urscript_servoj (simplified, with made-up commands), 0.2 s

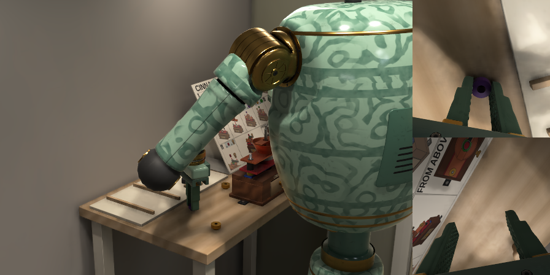R joints 59 23 -44 61 87 -118 -96, 576 -260 113, 0 -1 -100, -38 -92 1, 59. L joints 24 39 -46 110 79 -115 -12, 361 221 19, 0 0 -100, 99 -13 0, 21. Torso joints 396. Base. Camera -888 939 697, 81 -49 -32, -52 -85 0
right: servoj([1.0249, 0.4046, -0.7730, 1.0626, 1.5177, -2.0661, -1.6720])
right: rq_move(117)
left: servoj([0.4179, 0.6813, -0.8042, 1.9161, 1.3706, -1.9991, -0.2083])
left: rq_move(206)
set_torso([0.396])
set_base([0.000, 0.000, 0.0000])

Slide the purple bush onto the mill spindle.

left: servoj([0.4238, 0.6831, -0.8057, 1.9255, 1.3833, -2.0127, -0.1940])
left: rq_move(255)
set_base([0.000, 0.000, -0.0001])
